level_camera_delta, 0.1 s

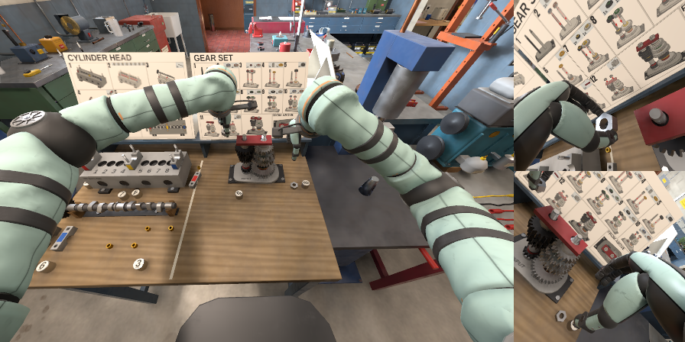R 100 315 365, 0 100 1, -2 -1 100, 56, tips 13 5 105, 18 73 106, 4 73 105. L -102 336 476, 1 100 0, 34 0 -94, 13, tips 13 -22 104, 13 -57 105, 5 -38 53. Base. Head -1 41. Camera 549, 0 75 66, 100 0 0

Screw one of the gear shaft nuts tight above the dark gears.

R519501482499500500501i500500500m500500500 L535477496500498500487t501491498i501509498m500500500 B500500500
